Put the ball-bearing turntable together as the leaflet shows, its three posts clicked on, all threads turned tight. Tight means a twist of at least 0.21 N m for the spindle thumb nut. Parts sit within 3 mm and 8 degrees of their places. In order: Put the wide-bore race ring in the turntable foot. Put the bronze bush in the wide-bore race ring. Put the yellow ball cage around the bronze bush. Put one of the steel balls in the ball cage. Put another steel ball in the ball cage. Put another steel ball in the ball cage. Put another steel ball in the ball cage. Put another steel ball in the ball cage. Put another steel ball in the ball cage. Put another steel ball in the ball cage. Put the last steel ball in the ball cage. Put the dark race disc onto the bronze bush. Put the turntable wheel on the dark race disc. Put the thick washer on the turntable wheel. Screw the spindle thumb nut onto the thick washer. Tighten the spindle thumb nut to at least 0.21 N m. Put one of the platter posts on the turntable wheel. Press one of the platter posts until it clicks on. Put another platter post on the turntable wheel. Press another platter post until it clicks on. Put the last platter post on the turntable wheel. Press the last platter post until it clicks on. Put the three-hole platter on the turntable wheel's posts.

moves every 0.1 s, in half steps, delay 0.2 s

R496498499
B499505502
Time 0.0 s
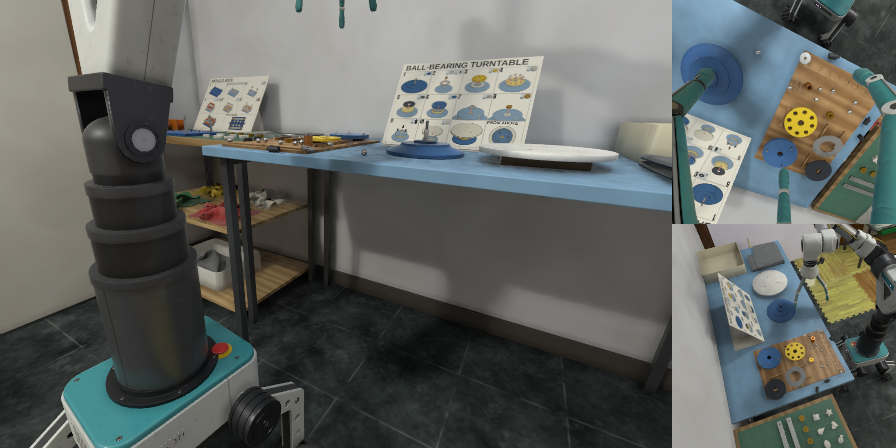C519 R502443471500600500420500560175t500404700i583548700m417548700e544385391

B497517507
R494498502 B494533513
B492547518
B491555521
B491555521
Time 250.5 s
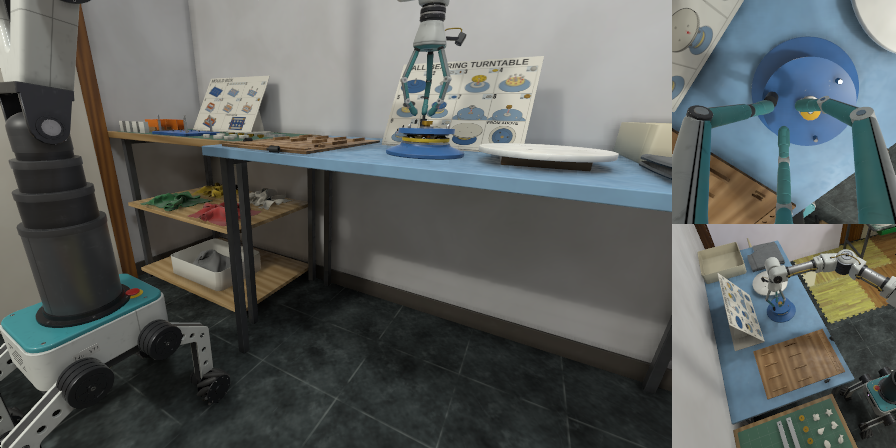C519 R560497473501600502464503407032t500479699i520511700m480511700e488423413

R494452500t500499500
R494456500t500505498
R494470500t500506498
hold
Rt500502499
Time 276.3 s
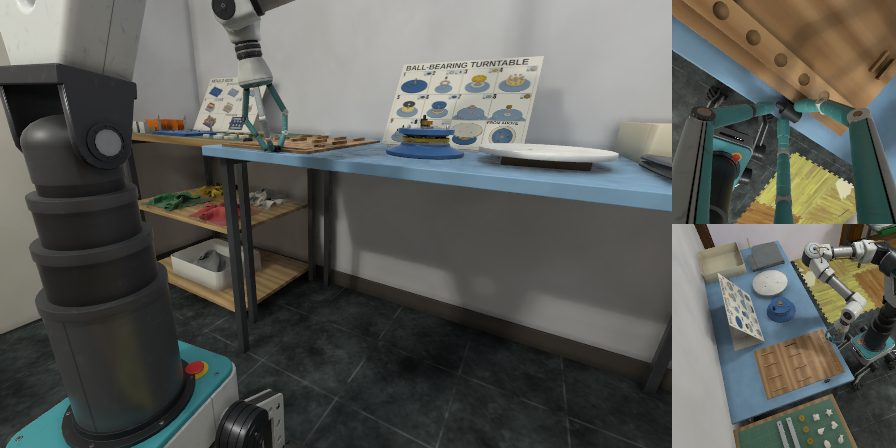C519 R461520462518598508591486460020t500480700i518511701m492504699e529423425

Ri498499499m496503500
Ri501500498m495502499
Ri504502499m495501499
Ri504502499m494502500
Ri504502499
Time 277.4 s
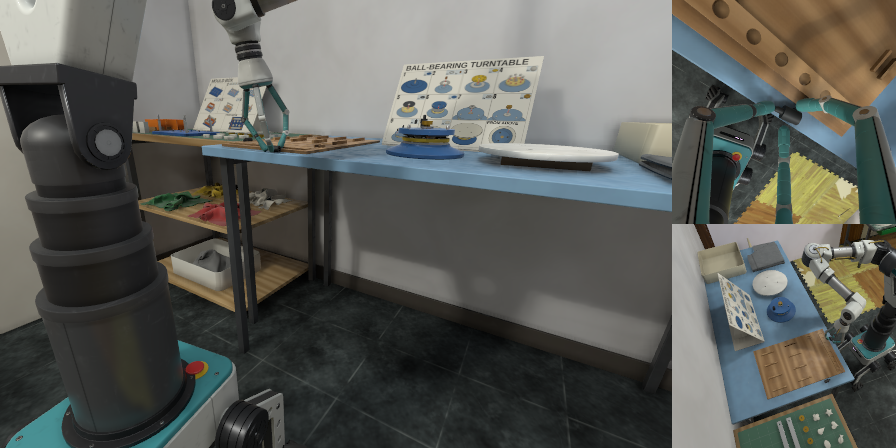C519 R461521462518598507591486460031t500480700i520511699m480511699e529423425

R493474498
R488452495i499500500
R486438496
R486444494
R491462496499500498500
hold
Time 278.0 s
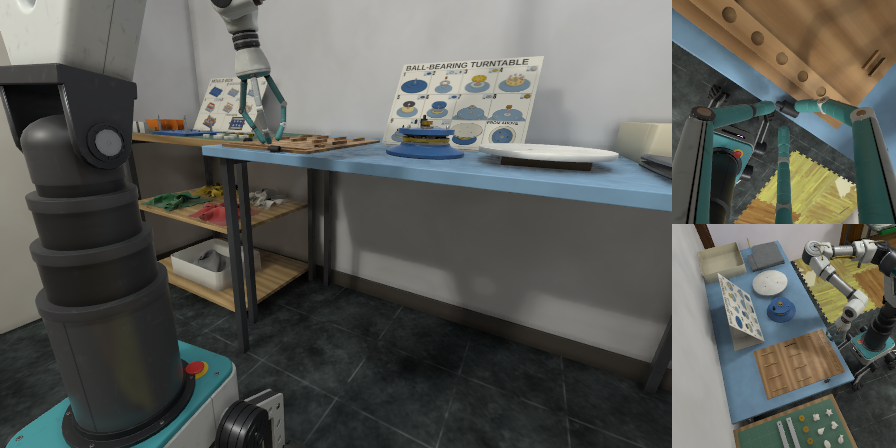C519 R460515461518598507591486460030t500480700i519511700m480511700e529420424

hold
hold
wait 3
Rt500494500i504502500m497502500
Rt500488500i509505500m492505500
Rt500484500i513507500m488507500
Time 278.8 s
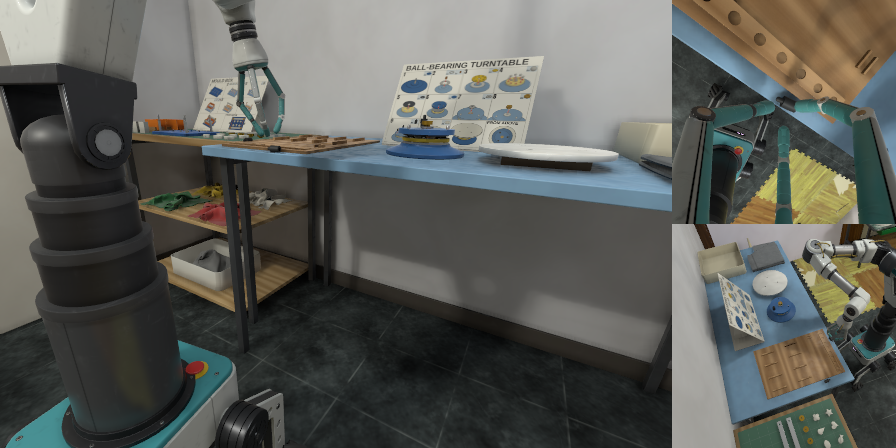C519 R459511461519598507590486460030t500480700i519511700m480511700e528417424

Rt500483500i515508500m486509500
Rt500483500i515508500m485509500
Rt500483500i515509500m485509500
Rt500483500i515509500m484509500
Rt500483500i515509500m485509500
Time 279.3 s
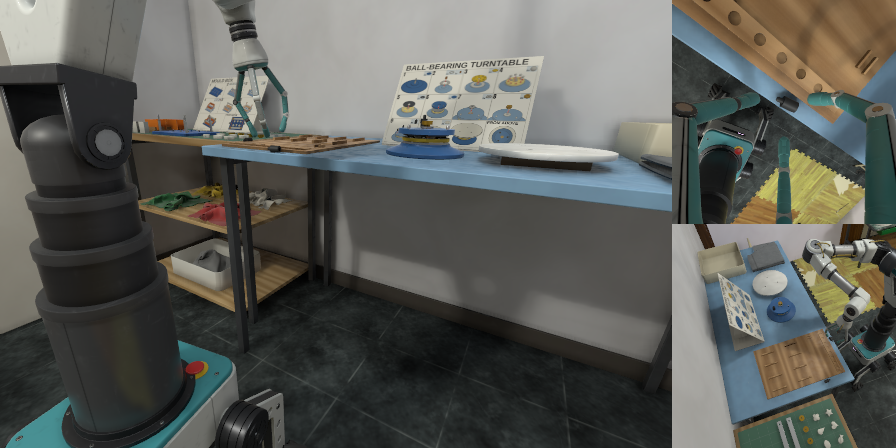C519 R459511461519598507590486460072t500457700i537521700m464521700e528417424

Rt500484500i515509500m485509500
Rt500484500i515509500m485508500
Rt500484500i515509500m485508500
Rt500484499i515508499m485508499
Rt500484499i515508499m485509499
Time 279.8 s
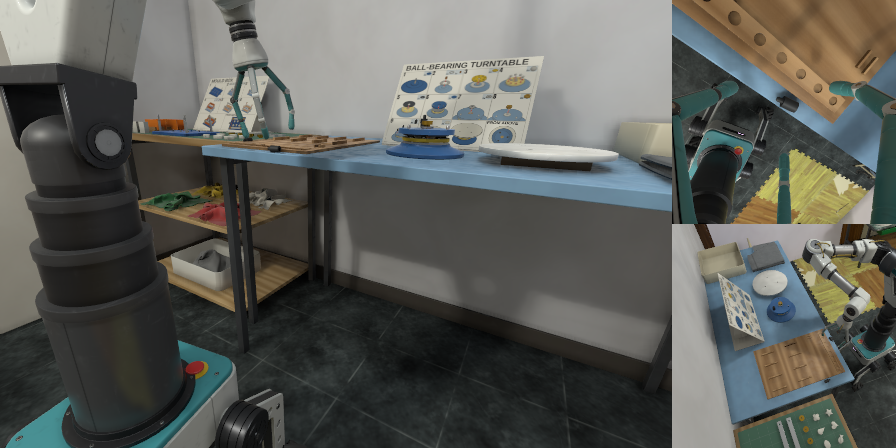C519 R459511461519598507590486460129t500429700i561535700m439536700e528417424

Rt500490501i512507500m488507500
Rt500491500i508505500m492505500
hold
R498498501t500505499i494497500m506497500
R501502502500498500500t500512500i489494500m511494500
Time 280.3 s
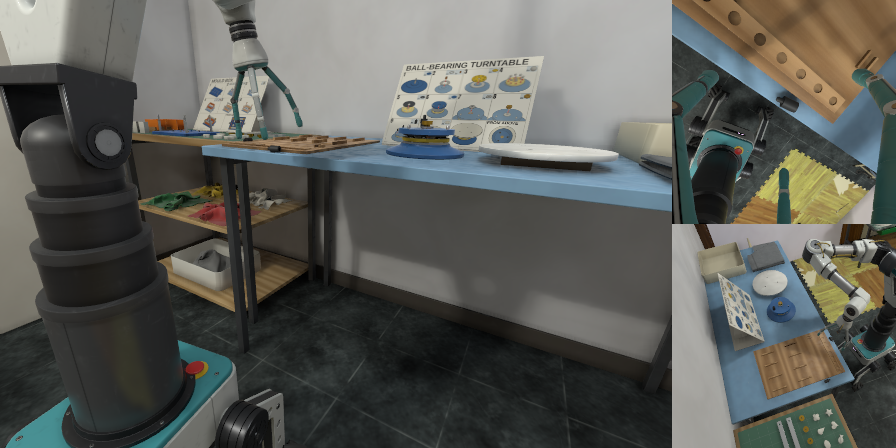C519 R459511461519598507590486460175t500407700i583548699m417548699e528417424

R501504504500496500500t500512500i490494500m510494500
Rt500511500i491494500m510494500
Rt500511500i490494500m510494500
Rt500511500i490494500m510494500
Rt500511500i490495500m510494500
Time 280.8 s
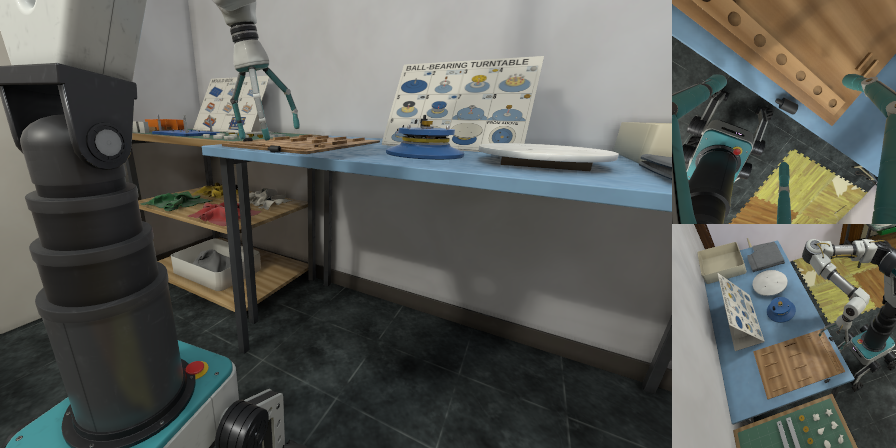C519 R459512461518598507591486461151t500419700i571541700m429541700e529417424

Rt500511500i490494500m510494500
Rt500511500i490494500m510494500
Rt500512500i490494500m510494500
Rt500512500i490494500m510494500
Rt500512500i490494500m510494500
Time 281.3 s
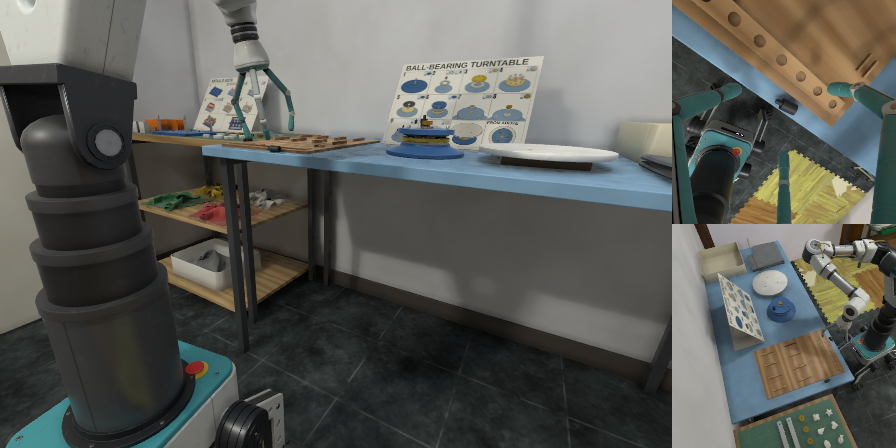C519 R459512461518598507591486462112t500438700i555531700m446531700e529417424

Rt500512500i490494500m510494500
Rt500512500i490494500m510494500
Rt500512500i489494500m510494500
Rt500512500i489494500m511494500
Rt500512500i489494500m511494500
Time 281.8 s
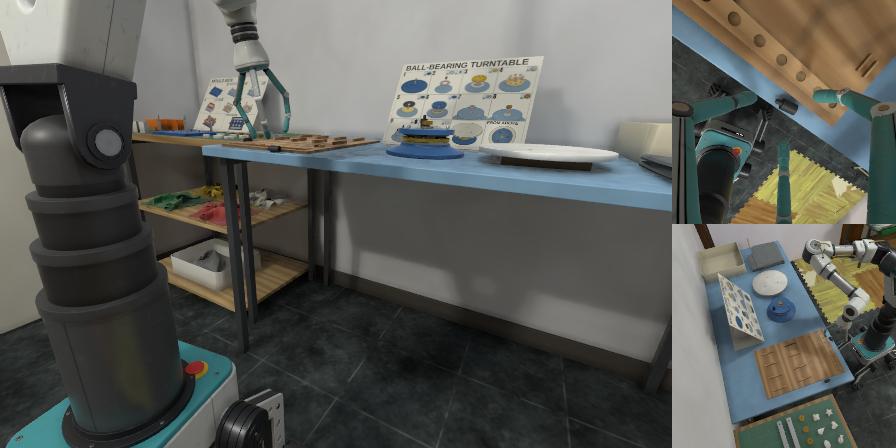C519 R459512461518598507591486462075t500458700i539522700m462522700e529417424

Rt500512500i489494500m511494500
Rt500506500i491495500m505497500
Rt500504500i495497500m505497500
Rt500503499i497498499m504498499
R499506498t500501500i499499500m502499500
